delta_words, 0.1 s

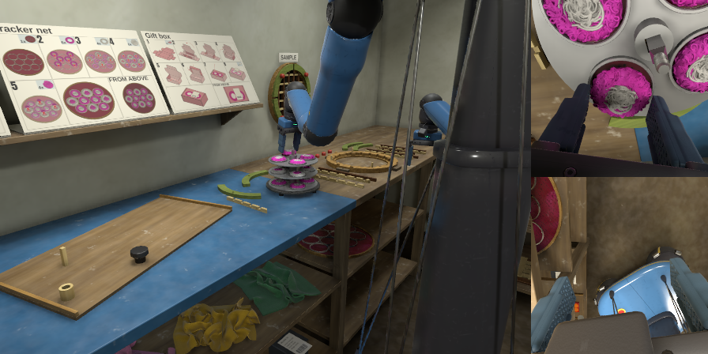R 596 376 1359, 0 100 0, 91 0 -43, 94. L 86 325 1425, -10 98 18, -89 0 -47, 55. Base. Camera 1233, 0 30 95, 100 1 0

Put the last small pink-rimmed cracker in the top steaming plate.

R right 0 L down 9 open 15 B500500500
